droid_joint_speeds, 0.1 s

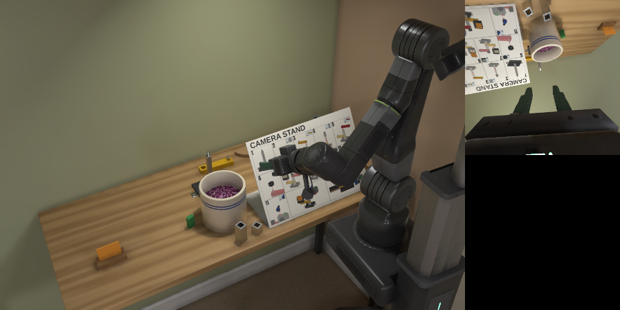R joints -102 3 129 -68 67 -45, 215 300 330, 82 23 -51, -20 97 13, 41. Torso joints 515. Base. Camera -786 801 1191, 75 -29 -60, -39 -92 -5

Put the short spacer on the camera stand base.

[0.41, 0.13, 0.25, -0.21, -0.88, -0.01, 0.63, 0.000, 0.000, 0.000, 0.00]
